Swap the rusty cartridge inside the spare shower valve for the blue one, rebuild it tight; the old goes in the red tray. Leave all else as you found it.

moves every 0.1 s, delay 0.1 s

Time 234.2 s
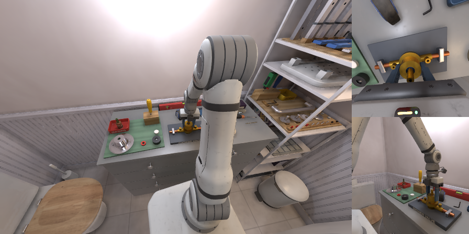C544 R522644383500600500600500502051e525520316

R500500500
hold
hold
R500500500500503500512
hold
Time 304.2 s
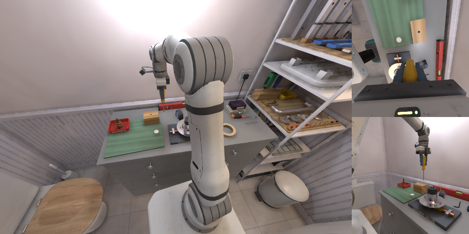C544 R485598398500600499479501598027e513520314

R553491478500449500500
R553491478500449500500
R552492479500449500500
R547495481500455500500
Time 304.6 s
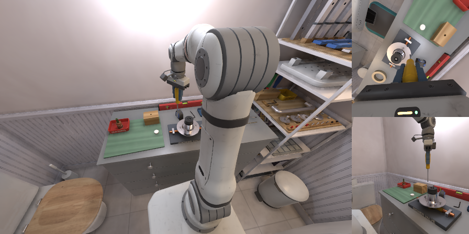C544 R507594389500600499419500559027e522515301

R538499485500464500500
R526502490500475499500
R514504495500486499500
R506504498500494500500
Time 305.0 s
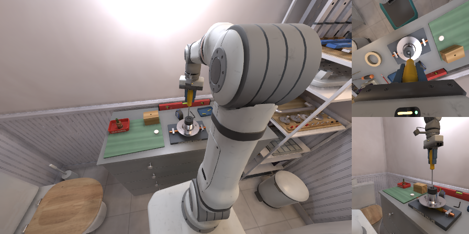C544 R521594383500600500401500516027e526513293

R502502499500498500500
hold
hold
hold
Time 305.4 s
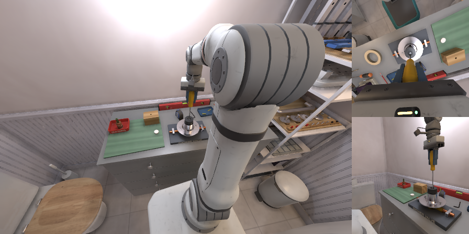C544 R522595383500600500401500513027e526513293

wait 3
R500503499
R499506498
R499508498
R499507500
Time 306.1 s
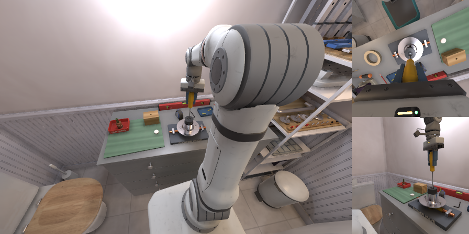C544 R522597382500600500401500513027e526513293

R500506500
R500505500
hold
hold
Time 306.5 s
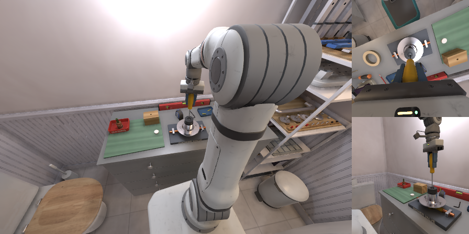C544 R522598383500600500401500513027e526513293

hold
R500503500500525500500
R500503501500549500500
R500503501500561500500
R500503501500562500500
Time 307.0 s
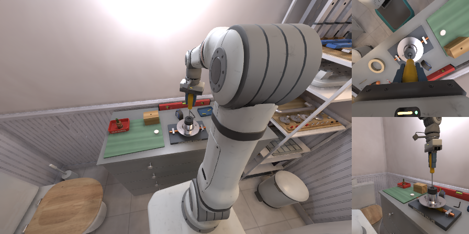C544 R522598383500600500411500545027e526513293

R500503501500562500500
R500503501500562500500
R500503501500562500500
R501503501500562500500
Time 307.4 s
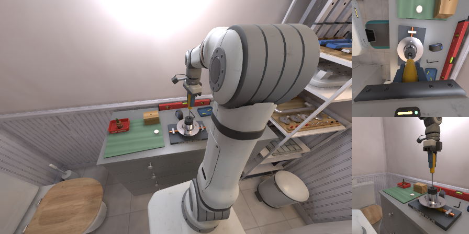C544 R522598383500600500478500597027e526513294

R501503501501562500500
R501503501501562500500
R501503500501562500500
R501503501500563500500
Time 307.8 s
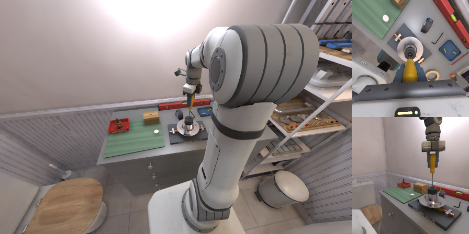C544 R522598383500600500561500579027e526513294

R501503500500563500500
R501503500500562500500
R500503500501562500500
R500503500501558500500
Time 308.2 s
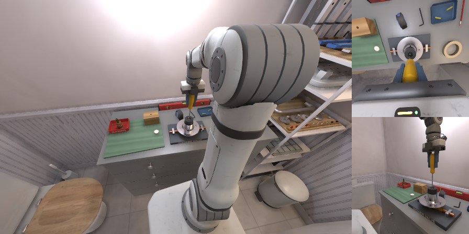C544 R523598383500600500600500502027e526513294

R500503500500538500500
hold
R500503501500503500500
hold
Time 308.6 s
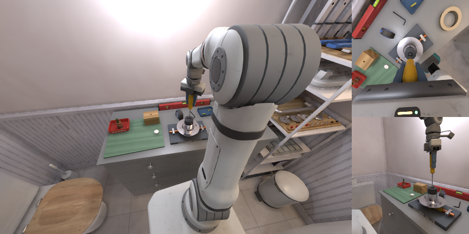C544 R523599383500600500586500450027e526513294

hold
R500503500500522500500
R500503499501544500500
R500503499501555500500
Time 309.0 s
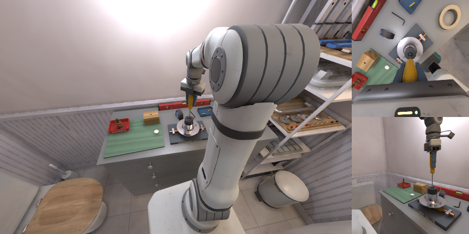C544 R523599383500600500580500440027e526513294

R500503500500556500500
R500503500500556500500
R500503500500556500500
R500503500500556500500
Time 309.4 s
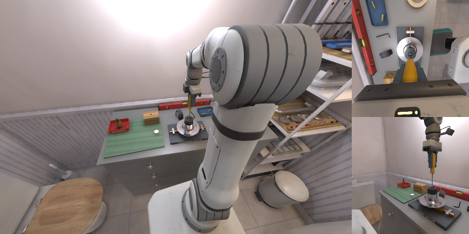C544 R523599382500600500514500401027e526513293

R500503500500556500500
R499503500500556500500
R499503500500556499500
R499503501500556500500
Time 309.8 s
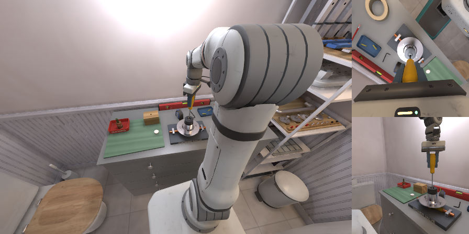C544 R523599382500600500439500421027e526513293

R500502501500552500500
R500500500500534500500
R500498500500510500500
R500497500500479500500
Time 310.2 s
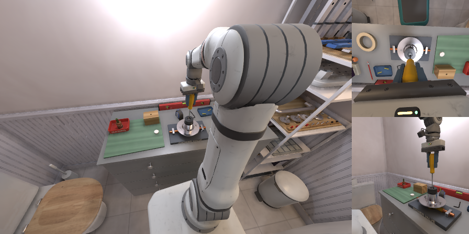C544 R522599382500600500403500476027e526513293

R500498500500454500500
R501499500500442500500
R501500500500440500500
R501500500500440500500
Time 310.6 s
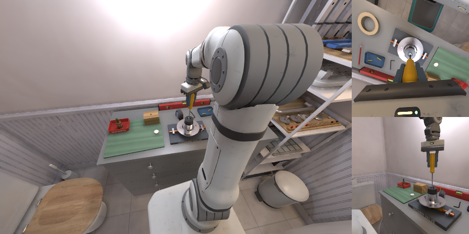C544 R522598382500600500428500431027e526513293

R500500500500440500500
R500499500500440500500
R500499500500440500500
R501500500499440500500
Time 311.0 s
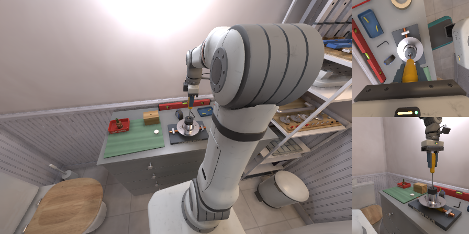C544 R523598382500600500506500400027e526513293

R501500501499439500500
R500500501500439500500
R500500500500440500500
R500500500500440500500
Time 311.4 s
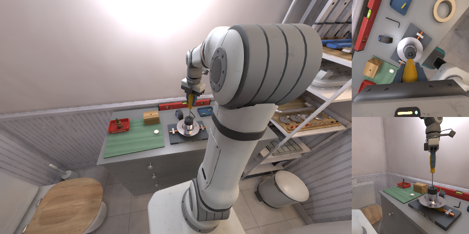C544 R523598383500600500580500440027e526513293

R500500501499440500500
R499500501499439500500
R499499500500439500500
R499499500500440500500
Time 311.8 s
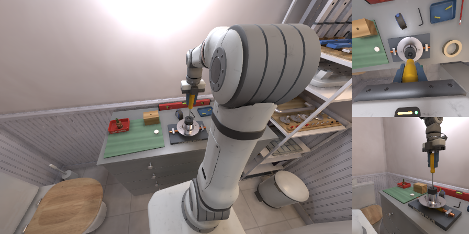C544 R523598383500600500597500522027e526513294

R500499500500440500500
R500500500500440500500
R500500499500439500500
R499500499500439500500
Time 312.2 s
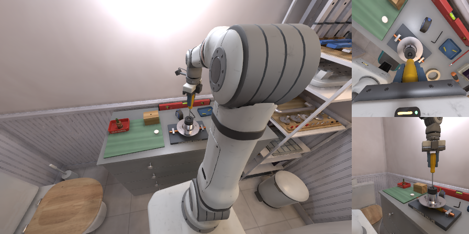C544 R522598383500600500546500589027e526513293

R499500500500444500500
R500502500500464500500
R500504500500490500500
R501504500500522500500
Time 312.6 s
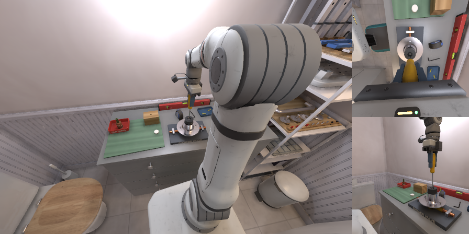C544 R522598383500600500474500597027e526513293

R501503501500546500500
R501503501500558500500
R501503501500561499500
R501503500500561499500
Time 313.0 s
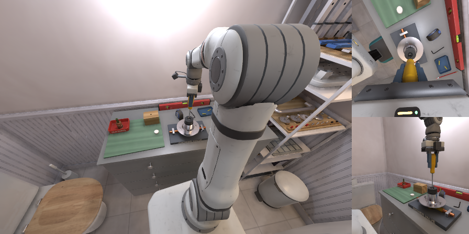C544 R522599383499600500525500597027e526513294

R501503500500561499500
R501503500500562500500
R501503500500562500500
R501503500500562499500
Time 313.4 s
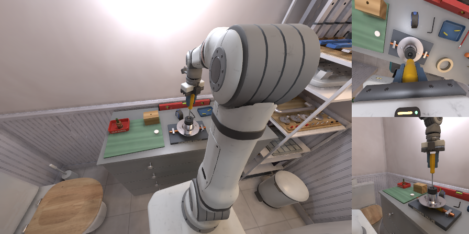C544 R523599383500600500590500544027e526513294

R500503500500561499500
R500503500500561500500
R501503499500562500500
R500503499500562500500
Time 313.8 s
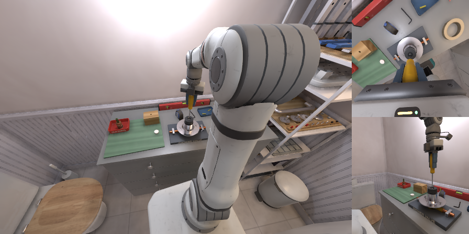C544 R523599383500600500591500460027e526513294

R500503499500561499500
R500503500500561500500
R500503500500562500500
R500503500500562500500
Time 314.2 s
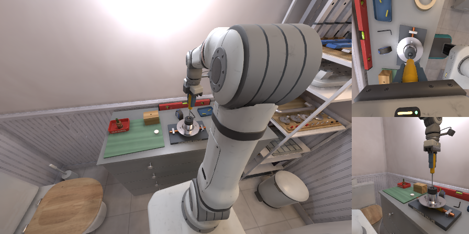C544 R523599383500600500528500404027e526513293

R499503500500561499500
R499503500500561499500
R500503500500562500500
R500503500501562500500
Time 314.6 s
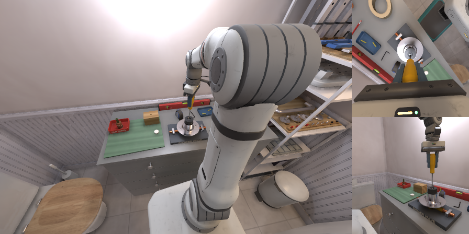C544 R522599382500600500445500417027e526513293

R500503500500558500500
R499503500500537500500
R500503501500515500500
hold
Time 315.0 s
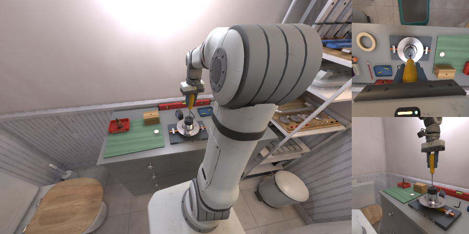C544 R522599382500600500403500476027e526513293

hold
R500500500
R500498500500497500500
R500498500500477500500
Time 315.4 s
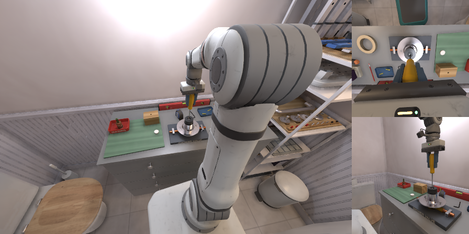C544 R522599382500600500402500478027e526513293

R501498500500454500500
R501499500500442500500
R501499500500440500500
R500499500500440500500
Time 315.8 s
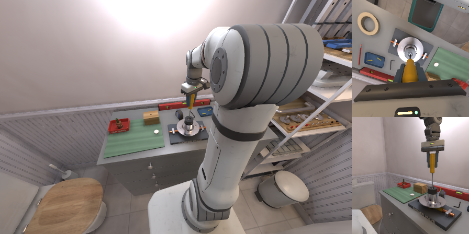C544 R523598382500600500428500431027e526513293

R500500500500440500500
R501500500500440500500
R501500500499439500500
R500499501499439500500
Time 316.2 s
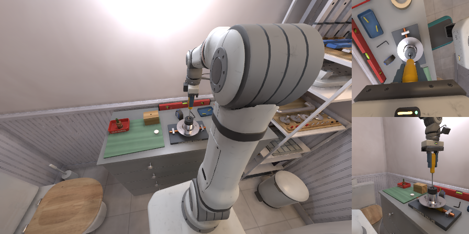C544 R523598382500600500506500400027e526513293

R500500501500440500500
R500500501500440500500
R500500500500440500500
R499500501500439500500
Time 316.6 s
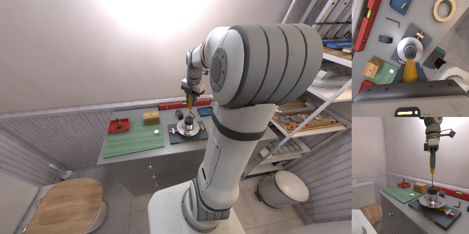C544 R523598383500600500580500440027e526513293

R499500500499439500500
R500499500500440500500
R500499500500440500500
R499500500500440500500
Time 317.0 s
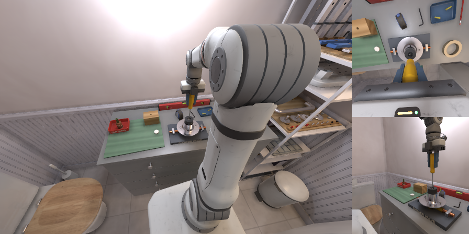C544 R523598383500600500597500522027e526513293

R499500500500439500500
R499500500500439500500
R500499499500440500500
R500499499500440500500
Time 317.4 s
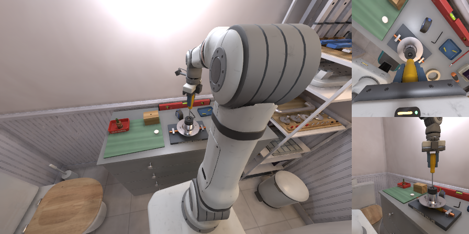C544 R522598383500600500545500589027e526513293

R500500499500444500500
R500503500500464500500
R500504500500489500500
R500503501500521500500
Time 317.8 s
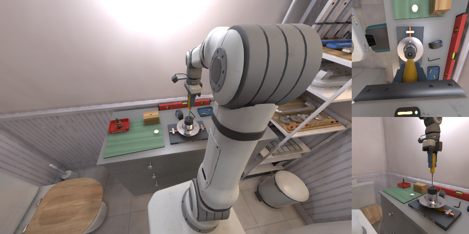C544 R522599383500600500474500597027e526513293

R500503501500546500500
R500503501500559500500
R501503501500561500500
R501503501500562500500
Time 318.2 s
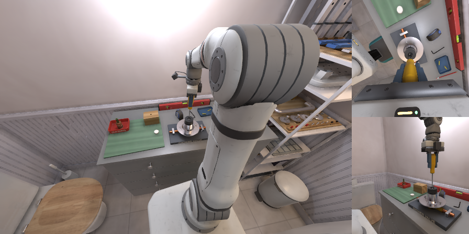C544 R522599383500600500525500597027e526513294

R501503501500562500500
R501503500500562499500
R501503500500561499500
R501503500501561499500
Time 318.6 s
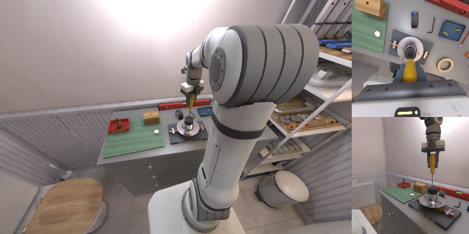C544 R523599383500600500590501543027e526513294

R501503500500562500500
R501503500500562500500
R501503500500562499500
R500503499500561499500
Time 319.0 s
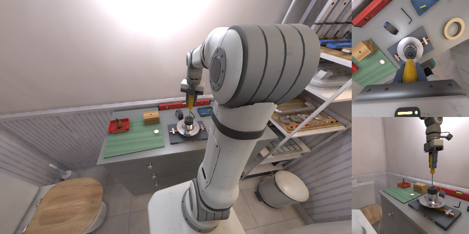C544 R523599383499600500591500459027e526513294

R500503499500561499500
R501503499500562500500
R500503499500562500500
R500503499500562500500
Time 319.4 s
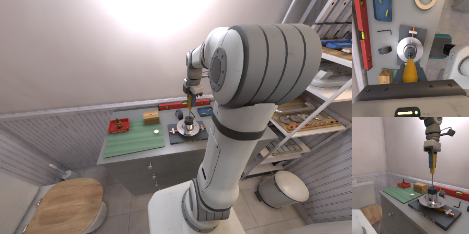C544 R523599383500600500528500404027e526513293

R500503500500561499500
R500503500500561500500
R500503500500562500500
R499503500500562500500
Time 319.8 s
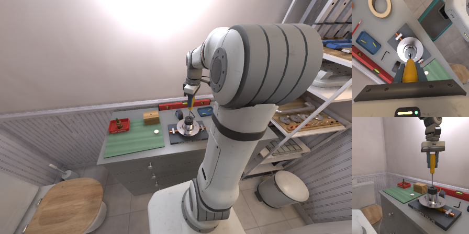C544 R523599382500600500445500417027e526513293

R499503500500558499500
R499503500500537499500
R500503500500515500500
hold
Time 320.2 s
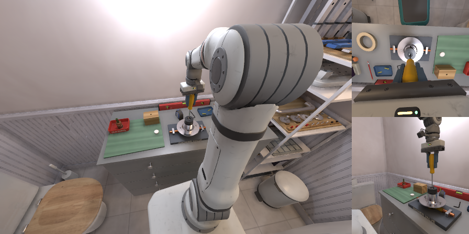C544 R522599382500600500403500476027e526513293

hold
R500500500
R500498500500497500500
R501497500500477500500
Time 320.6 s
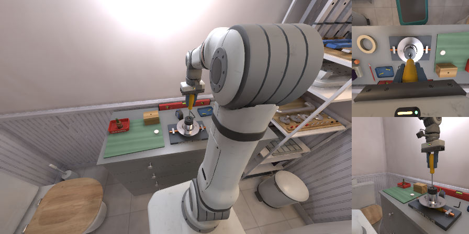C544 R522599382500600500402500478027e526513293

R501498500500454500500
R501499500499442500500
R500500501499440500500
R500500501500440500500
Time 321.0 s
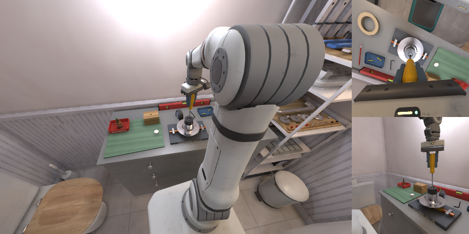C544 R523598382500600500428500431027e526513293

R501500500500440500500
R501499500500440500500
R500499500500440500500
R500500501499439500500
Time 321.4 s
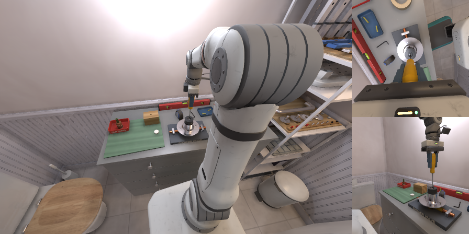C544 R523598382500600500506500400027e526513293

R500500500499439500500
R500500501500440500500
R500500500500440500500
R500500500500440500500
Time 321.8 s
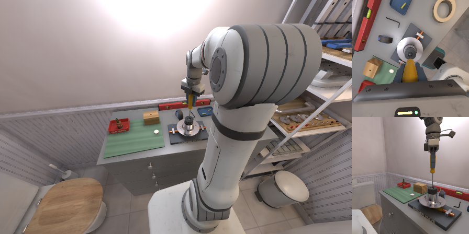C544 R523598383500600500580500440027e526513293

R500500501499439500500
R499500501499439500500
R499499500500440500500
R499499499500440500500
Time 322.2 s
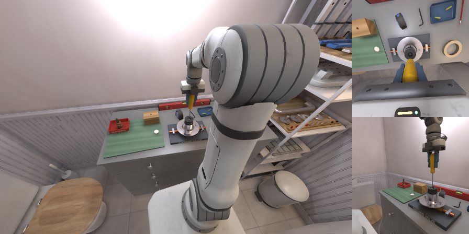C544 R523598383500600500597500523027e526513294

R500499499500440500500
R500500500500439500500
R500500500500439500500
R499500499500440500500
